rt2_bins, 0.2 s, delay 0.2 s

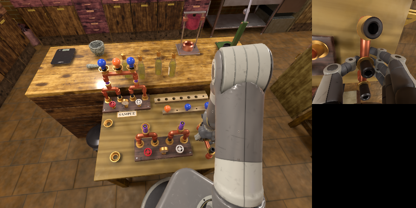R 448 106 61, 10 -12 -99, 63 -76 15, 19, tips 0 -22 174, 30 21 177, 0 21 177, -30 21 177. Base. Head 32 55. Camera 1 195 922, 48 30 -82, 53 -85 0

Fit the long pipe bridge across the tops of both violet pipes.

0 128 128 150 128 128 128 248 128 128 128 128 128 128 128 128 128 128 128 128 128 128 128 128 128
